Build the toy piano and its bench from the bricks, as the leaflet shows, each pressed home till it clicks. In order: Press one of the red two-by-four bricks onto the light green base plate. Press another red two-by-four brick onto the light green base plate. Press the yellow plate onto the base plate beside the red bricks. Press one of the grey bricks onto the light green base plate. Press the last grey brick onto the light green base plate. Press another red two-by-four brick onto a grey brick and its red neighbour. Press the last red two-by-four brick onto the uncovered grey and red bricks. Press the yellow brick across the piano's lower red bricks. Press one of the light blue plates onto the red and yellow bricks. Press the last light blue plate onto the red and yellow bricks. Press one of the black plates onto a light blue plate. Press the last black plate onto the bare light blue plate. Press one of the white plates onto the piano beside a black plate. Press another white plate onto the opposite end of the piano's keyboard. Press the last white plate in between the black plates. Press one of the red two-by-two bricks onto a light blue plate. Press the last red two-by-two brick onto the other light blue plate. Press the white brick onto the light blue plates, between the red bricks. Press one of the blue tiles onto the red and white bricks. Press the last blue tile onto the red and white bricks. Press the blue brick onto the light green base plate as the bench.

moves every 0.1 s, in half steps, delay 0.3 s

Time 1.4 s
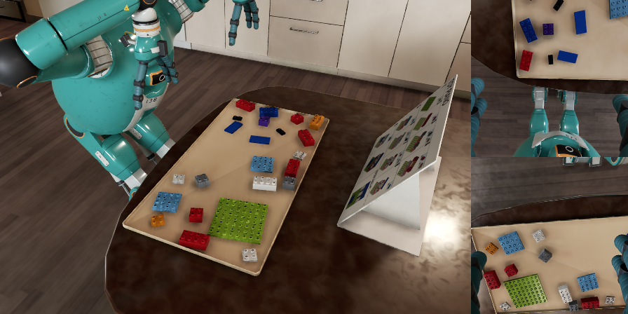C538 R451617467500600501541499591126t500425646i512574647m488574647e392580426 L505603531500600500459500409126t500575645i512426647m488426647e512561604

hold
B500499500
B501496500
B502492500
B502488500
B503485500
B504481500
B505478500
B505475500
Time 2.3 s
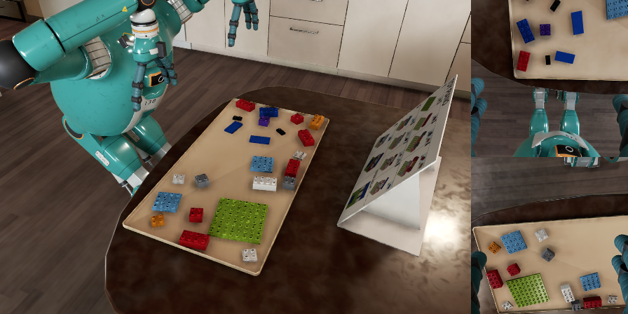C538 R450617463500600501541499591126t500425646i512574647m488574647e391580421 L504603527500600500459500409126t500575645i512426647m488426647e511561599

B506472500
B506469500
B507468500
B507466500
B507464500
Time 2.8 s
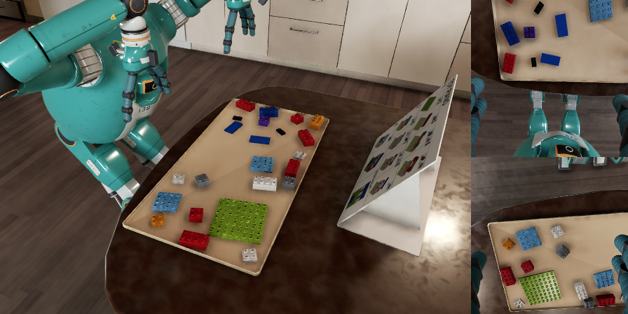C538 R447617450500600501541499591126t500425646i512574647m488574647e388580407 L501603514500600500459500409126t500575645i512426647m488426647e507561585

B508463500
B508463499
B508462499
B508462500
B508463500
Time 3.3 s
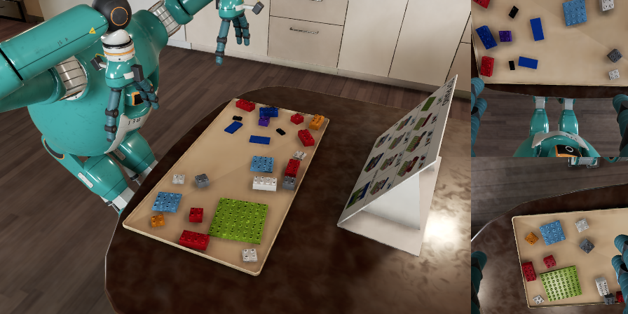C538 R442617430500600501541499591126t500425646i512574647m488574647e383580387 L496603494500600500459500409126t500575645i512426647m488426647e503561565

B507464500
B507465500
B507467500
B506469500
B506471500
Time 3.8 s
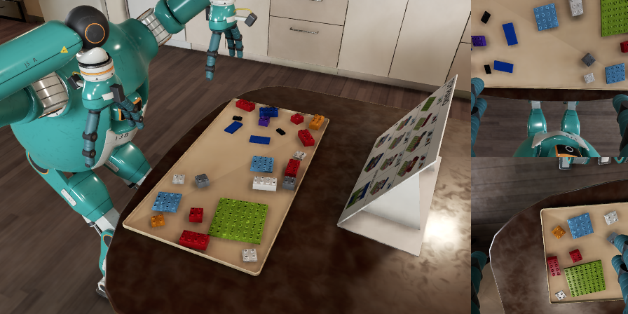C538 R438617410500600501541499591126t500425646i512574647m488574647e379580367 L492603473500600500459500409126t500575645i512426647m488426647e499561545

B506474500
B505477500
B504480500
B503484500
B502487500
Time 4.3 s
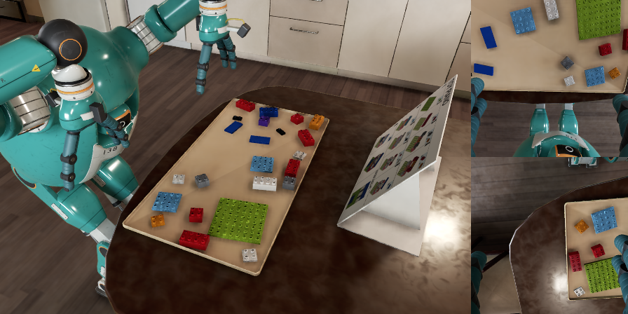C538 R434617393500600501541499591126t500425646i512574647m488574647e375580351 L488603457500600500459500409126t500575645i512426647m488426647e495561529

B502491500
B501495500
hold
hold
hold
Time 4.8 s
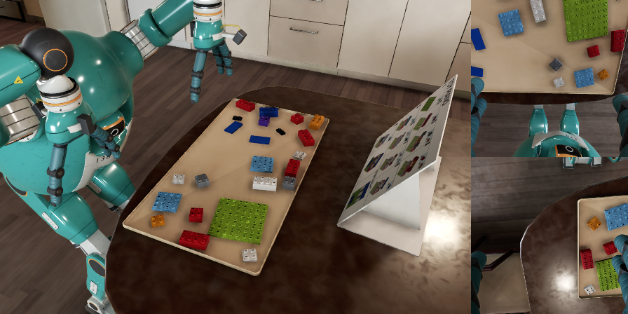C538 R432617386500600501541499591126t500425646i512574647m488574647e374580345 L487603450500600500459500409126t500575645i512426647m488426647e494561523

hold
hold
E512500
E539500
E571500
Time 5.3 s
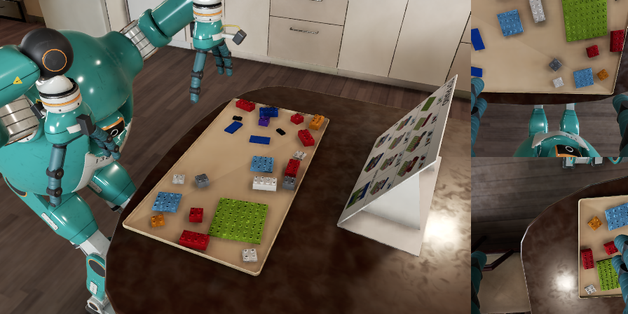C538 R432617386500600501541499591126t500425646i512574647m488574647e374580345 L487603450500600500459500409126t500575645i512426647m488426647e494561523

E594500
E600500
E583500
E552500
hold
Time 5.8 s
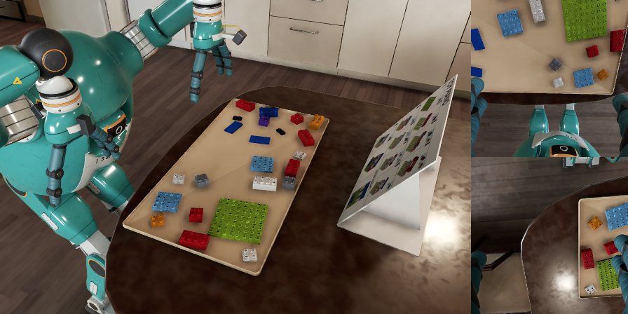C538 R432617386500600501541499591126t500425646i512574647m488574647e374580345 L487603450500600500459500409126t500575645i512426647m488426647e494561523

hold
hold
hold
hold
hold
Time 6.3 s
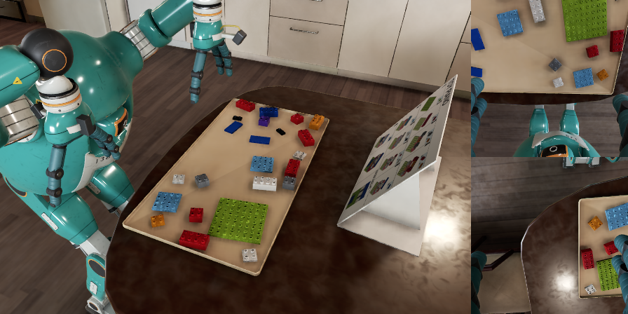C538 R432617386500600501541499591126t500425646i512574647m488574647e374580345 L487603450500600500459500409126t500575645i512426647m488426647e494561523

R510512503500498500500t500505500i500495500m500495500 L504510514t500495500i500505500m500505500
R525526505t500512500i500488500m500488500 L506520532500502500500t500488500i500512500m500512500
R539542510500496500500 L512530549500504500500t500488500i500512500m500512500
R550554513500494500500t500510499i500490499m500490499 L515540563500504500500t500490500i500511500m500511500
R558564516500492500500t500507499i500489499m500489499 L516548573500504500500t500493500i500511500m500511500
R564570517500492500500t500506500i500489500m500489500 L517550579500504500500t500494500i500511500m500511500
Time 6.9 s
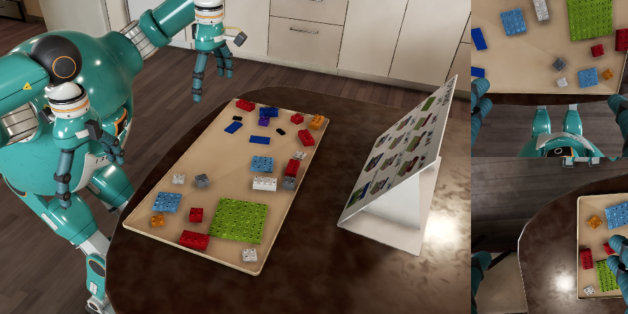C538 R437622387500600501540499592111t500435646i512563647m488563647e378580345 L488607456500600500457500410111t500565646i512436647m488436647e495564530

R568574517500492498500t500506500i500488500m500488500 L517552583500506500500t500495500i500511500m500511500e496530587
R568574517500492498500t500506500i500487500m500487500 L518552585502506500500t500494500i500511500m500511500e487528586
R566572517500494498500t500507500i500488500m500488500e570512510 L515552583502504500500t500493500i500511500m500511500
R566574517500494498500t500508500i500488500m500488500e570514514 L517552583500504502500t500492500i500511500m500511500
R564570517498492498500t500509500i500488500m500488500 L517552583500506502500t500491500i500512500m500512500
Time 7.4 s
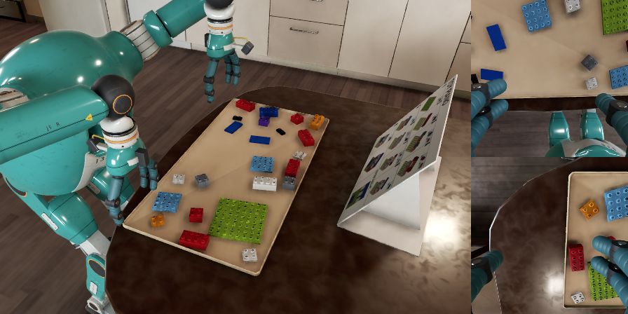C538 R455641392500600501533499594086t500445645i512547647m488547647e396582345 L493621478500600500453500412087t500556646i512452647m488452647e495572553

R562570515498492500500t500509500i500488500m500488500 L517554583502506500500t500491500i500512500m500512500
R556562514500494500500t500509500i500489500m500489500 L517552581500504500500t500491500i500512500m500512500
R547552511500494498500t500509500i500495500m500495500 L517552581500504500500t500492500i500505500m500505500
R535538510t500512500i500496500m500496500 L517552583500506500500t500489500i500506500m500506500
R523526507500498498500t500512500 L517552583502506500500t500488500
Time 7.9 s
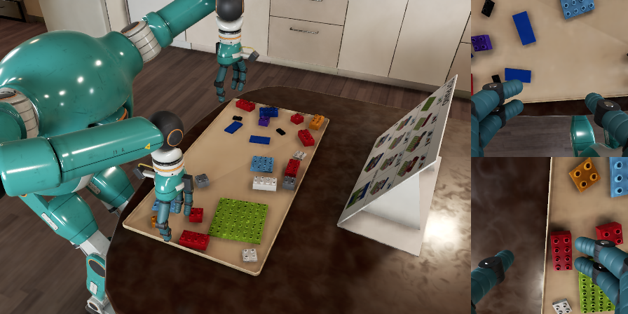C538 R472661396499600500527500596057t500457646i512530647m488530647e415589350 L497636501500600500449499414058t500543646i512468647m488468647e487583575

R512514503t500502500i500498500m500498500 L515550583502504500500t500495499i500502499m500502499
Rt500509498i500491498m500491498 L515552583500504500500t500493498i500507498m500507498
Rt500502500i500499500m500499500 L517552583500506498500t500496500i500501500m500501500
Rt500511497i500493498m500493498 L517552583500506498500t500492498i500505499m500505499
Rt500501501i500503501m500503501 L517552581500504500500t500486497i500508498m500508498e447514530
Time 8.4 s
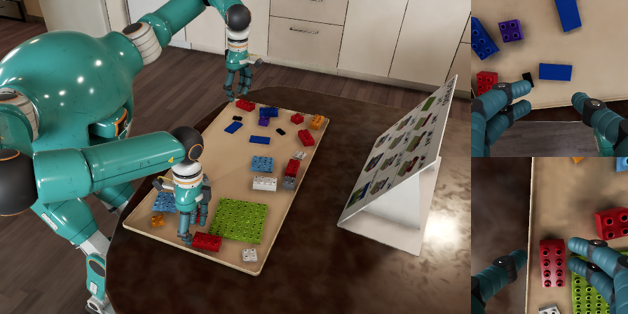C538 R478667398500600500524500597040t500468645i512525646m488525646e421592352 L502650524499600500445499416040t500531645i512474646m488474646e471590592

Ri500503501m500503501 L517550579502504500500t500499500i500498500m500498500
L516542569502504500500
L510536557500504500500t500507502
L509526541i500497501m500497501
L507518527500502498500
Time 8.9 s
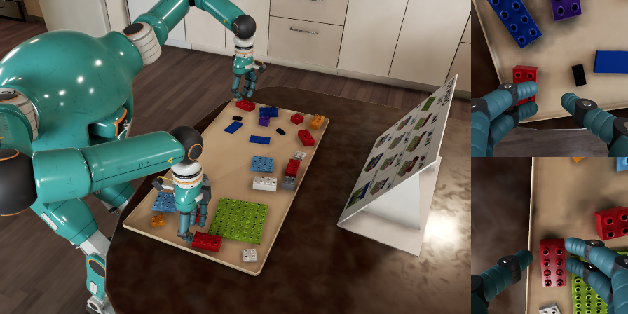C538 R478667398500600500525500597035t500473645i512525647m488525647e421592352 L507664545500600500441500419029t500524644i512477646m488477646e457592600

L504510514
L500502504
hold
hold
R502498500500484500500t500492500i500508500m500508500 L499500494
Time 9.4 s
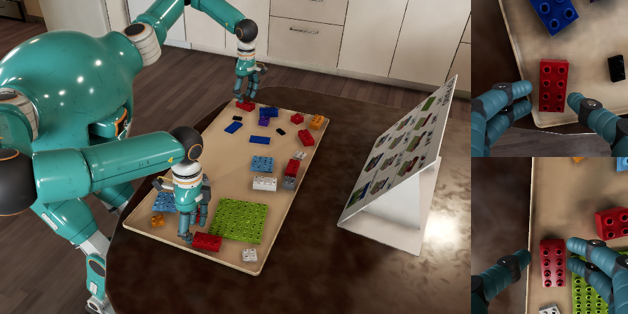C538 R478667398500600500525500597036t500473646i512526647m488526647e421592352 L508668552500600500440500420036t500527645i512474647m488474647e453592601

R506498499500468502500t500484500i500516500m500516500 L501502490
R506500499500462502500 L501514494
R506500499500462500500e502498502 L500526498
R506500499500462500500 L500526500
R506500499500464500500i500502500m500502500 L500518500502500500500
R506500499500464500500 L500508500
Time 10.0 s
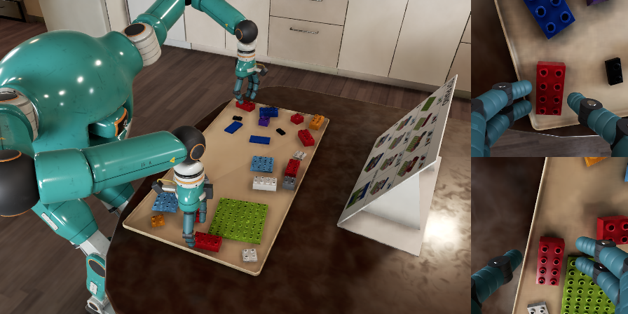C538 R479667397500600500502500600063t500459646i512539647m488539647e422592352 L508670551500600500440500420036t500527645i512474647m488474647e455592600

R506500499500462500500
R506498499500462500500
R508498499500464500500 L500500500
R506500499500464500500e504498504
R506500499500462500500
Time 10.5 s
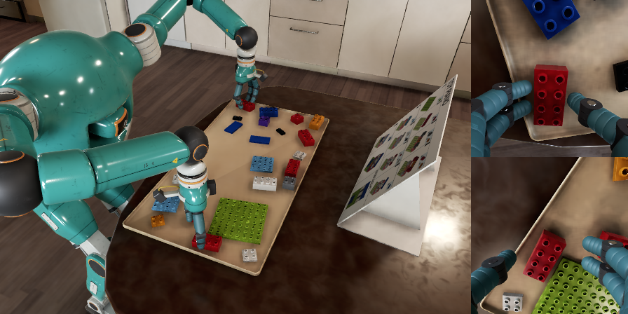C538 R480667397500600500466500594068t500457646i512541647m488541647e422594353 L508673551500600500440500420036t500527645i512474647m488474647e456592600

R506498499500464500500 L500500500
R506498499500464500500
R506500497500464500500
R506500497500462502500
R506500499500462502500
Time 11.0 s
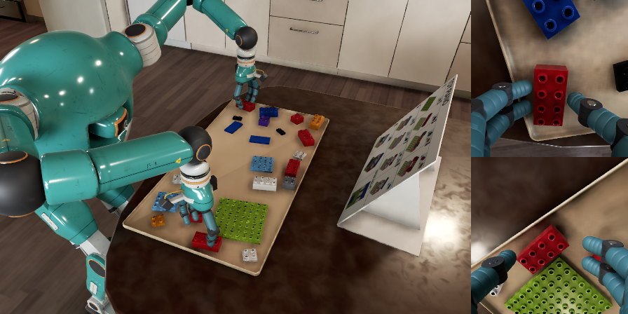C538 R482666397500600500436500577068t500457646i512541647m488541647e423594353 L508673551500600500440501420036t500527645i512474647m488474647e456592600

R506500499500464500500e504498504
R506502499500464500500
R506502499500464500500
R506502499500462500500
R506502499500466500500
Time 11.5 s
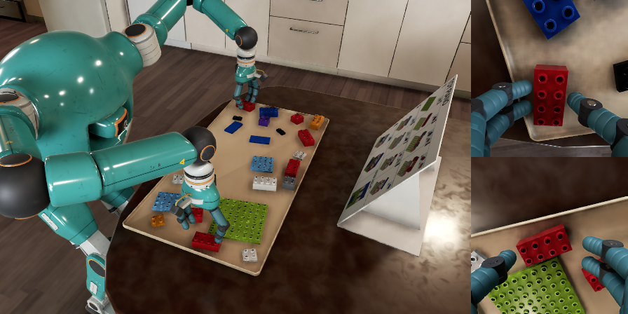C538 R484666397500600500413500550068t500457646i512541647m488541647e424595354 L508674551500600501440501420036t500527645i512474647m488474647e456592600

R504502500500480500500
hold
hold
R500518500
R500534500
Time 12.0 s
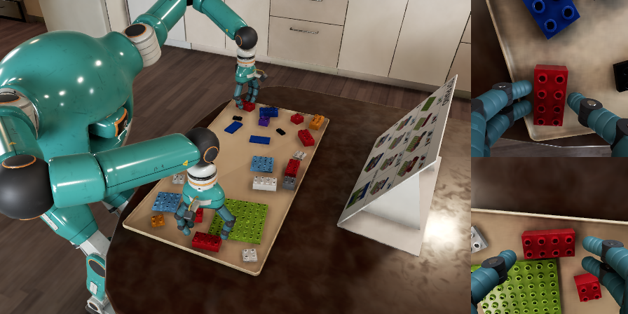C538 R485667397500600500403500524068t500457646i512541647m488541647e425596354 L508673551500600500440501420036t500527645i512474647m488474647e456592600

R500534500
R500520500e500502500
R500508500
hold
hold
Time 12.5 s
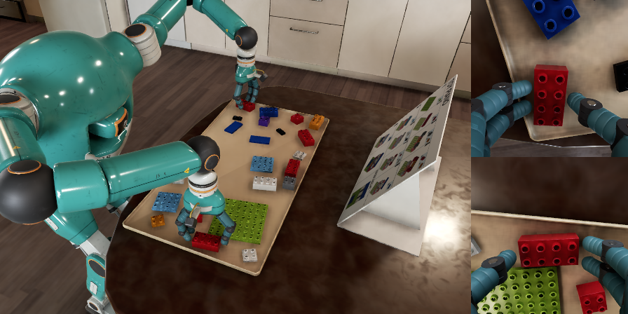C538 R485673397500600500403499525068t500457646i512541647m488541647e426599354 L508673551500600500440501420036t500527645i512474647m488474647e456592600

R500502500t500504500i500496500m500496500
R500504500t500505500i500495500m500495500
Rt500505500
R500498498t500505500i500495500m500495500
R500492498t500503500i500498500m500498500
R500486502t500506499i500496499m500496499
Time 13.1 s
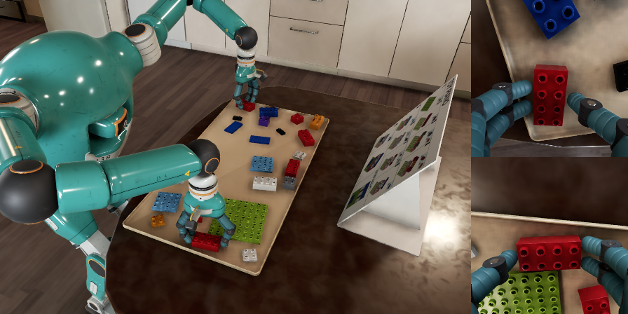C538 R485674397500600500403500525062t500460646i512539647m488539647e426599354 L508673551500600500440501420036t500527645i512474647m488474647e456592600

R506476515t500510498i500493499m500494499
R512470531500498498500
R522474552t500510499i500492499m500492499
R528484571498496500500
R534494585e561494556
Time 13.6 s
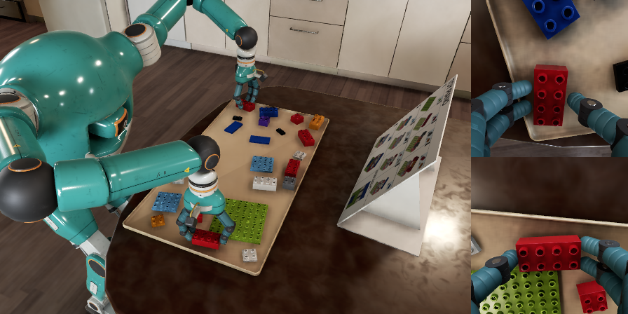C538 R486670399500600500403500525059t500461645i512538647m488538647e428597355 L508673551500600501440501420036t500527645i512474647m488474647e456592600

R534500587500496500500e559500558
R531502577e550504555
R525504566502498500500e540504548
R520504550502498500500
R512504533500498500500
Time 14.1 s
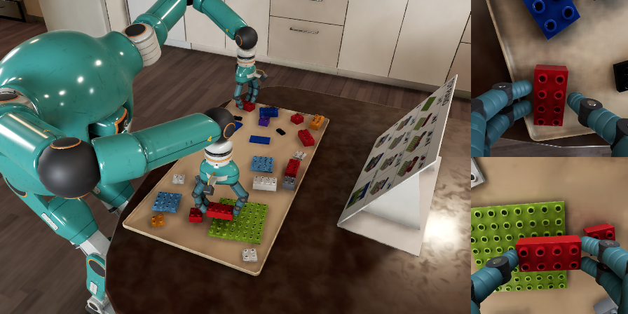C538 R494667419500600499402500521059t500461646i512538647m488538647e442597369 L508673551500600500440501420036t500527645i512474647m488474647e456592600

R506502517
R502500504
hold
hold
R500504500t500512498i500490499m500490499
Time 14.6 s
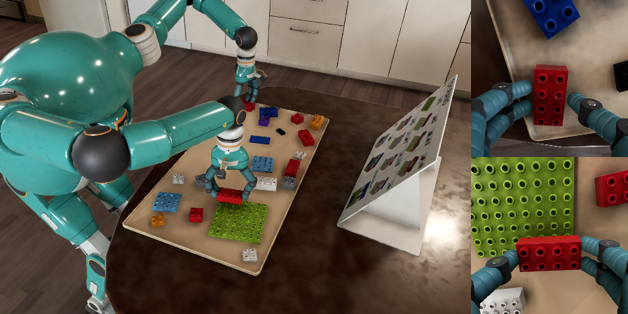C538 R498668429500600500402500520059t500461646i512538647m488538647e447597376 L508673551500600500440501420036t500527645i512474647m488474647e456592600

R500510500t500521495i500483497m500483497
R500512500t500528492i500478495m500478495
R500512498t500529492i500478495m500478495
R500510498i500477495m500477495
R500508500
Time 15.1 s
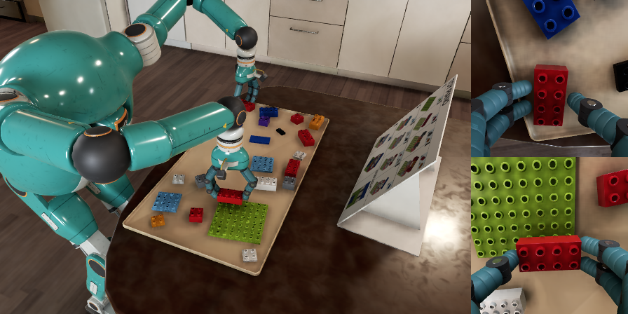C538 R498669429500600500402500520058t500462645i512537647m488537647e447598376 L508673551500600500440501420036t500527645i512474647m488474647e456592600

R500506500
R502506500
hold
hold
hold
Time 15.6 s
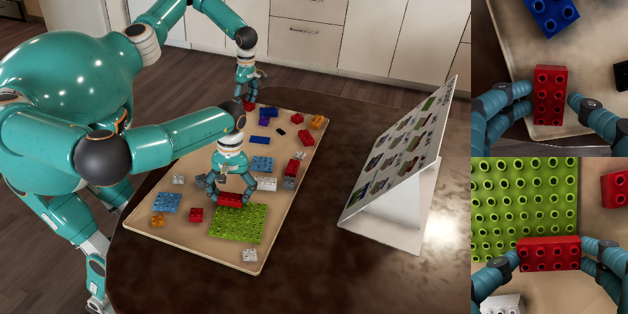C538 R498671429500600500402500520057t500463645i512537646m488537646e447600375 L508673551500600500440501420036t500527645i512474647m488474647e456592600

R500512500
R500524500
R500532500
R500536500
R500534500
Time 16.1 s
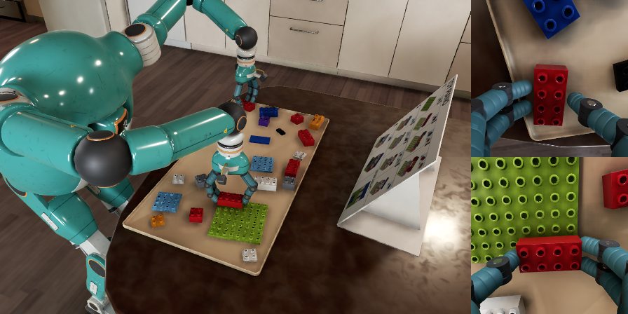C538 R498672429500600500402500520057t500463645i512537646m488537646e448600376 L508673551500600500440501420036t500527645i512474647m488474647e456592600

hold
hold
R498518500t500514498i500488499m500488499 L504502500t500496500i500505500m500505500
R498504500t500499500i500499500m500499500 L504504500
R498500500t500499500i500501500m500501500 Lt500496500i500505500m500505500
Rt500498500i500503500m500503500 L500498500i500505500m500505500
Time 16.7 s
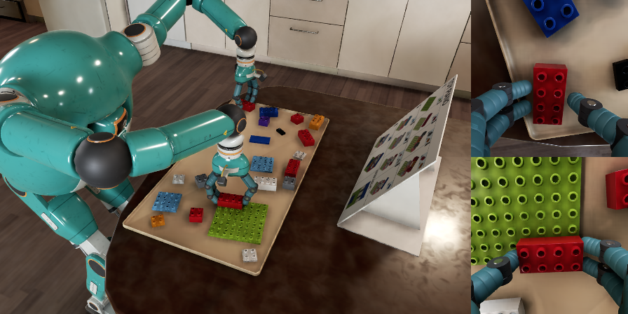C538 R498673429500600500402500520058t500463645i512538646m488538646e448601376 L508673551500600500440501420034t500527645i512475647m488475647e456592600

R500498500t500497500i500504500m500504500 L500492500i500502499m500502499
R500494500t500494500i500506500m500506500e498488500 L500486496t500494499i500504499m500504499
R500482500t500493500i500504500m500504500 L500474484t500490497i500505498m500505498
R496470498502502500500t500496500 L502468466500496500500
R479468492502514500500m500501501 L505474439500494500500t500490497i500507498m500507498
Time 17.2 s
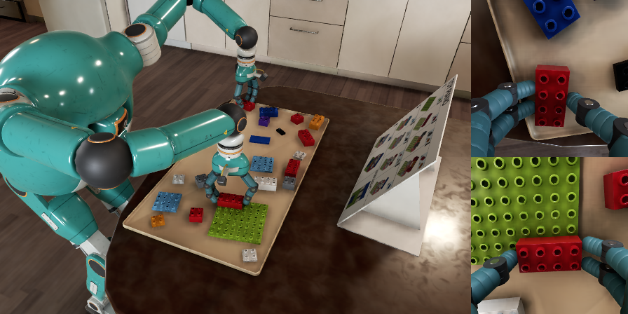C538 R498672429500600500402500520067t500458645i512542646m488542646e448600376 L508672551500600501440501420029t500525646i512479647m488479647e456592600

R460474486500526500500 L507484417500492502500
R450486481500532500500i500501501 L505488405500490502500
R447496480500534500500t500500501 L507492401500490500500
R447502480500534500500 L507494399500490498500
R447504480500534500500e468486469 L507496399498490500500e575492435
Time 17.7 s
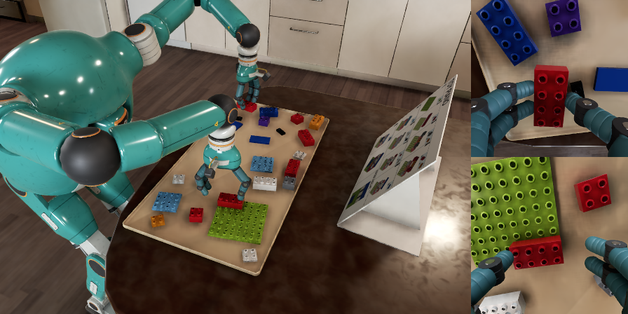C538 R491665426500600500407500536073t500454645i512544646m488545647e442595370 L509666533500600501445500417027t500523645i512478647m488478647e469591594

R445506480500536500500 L507498399498490500500
R445504480500536500500 L507496399500490498500
R445506480500536502500 L507498399500488500500
R445506480500536502500 L507498399498488500500
R445508480500534500500 L507498399498490500500e548496410
